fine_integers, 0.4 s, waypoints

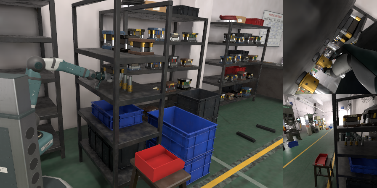R 545 -419 955, 24 -94 -24, 97 25 -2, 13, tips 17 31 124, 16 73 125, 6 44 68. Camera -918 -824 1307, 95 15 -28, 17 -98 5
54483,-41864,95540,11665,15244,-9349,1272,1687,3051,12395,1586,7279,12499,633,4368,6780

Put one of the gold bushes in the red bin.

54448,-41793,97085,11665,15196,-9377,25,1750,5445,11517,1818,4932,11800,634,4367,6457
